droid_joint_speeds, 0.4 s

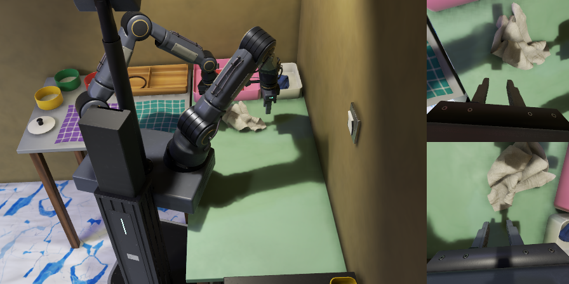R joints 28 28 8 104 -29 41 -115, 440 -363 116, 7 4 -100, 91 40 8, 34. L joints -46 57 -1 89 -13 43 52, 388 -163 127, 2 -13 -99, -5 -99 13, 36. Torso joints 537. Base. Camera -1072 -673 1368, 69 25 -68, 29 -95 -6

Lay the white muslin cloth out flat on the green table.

[-0.17, 0.02, -0.18, 0.00, 0.06, -0.02, 0.67, 0.69, 0.00, 0.00, 0.00, 0.00, 0.00, 0.00, 0.00, 0.68, 0.000, 0.000, 0.000, 0.000]
